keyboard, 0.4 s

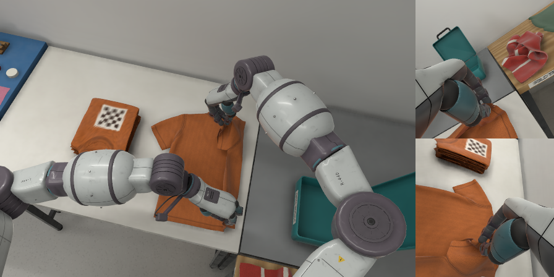R 120 871 540, 26 95 -17, -80 31 51, 0, tips 20 54 151, 29 70 155, 5 66 153. L 113 912 231, 26 96 -6, -94 26 21, 0, tips 21 -53 151, 30 -70 154, 6 -66 152. Base. Camera 986, 6 88 47, 100 -7 0

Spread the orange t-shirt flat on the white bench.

R> a13 f6 w3 e4 l1 L> a18 w4 l1
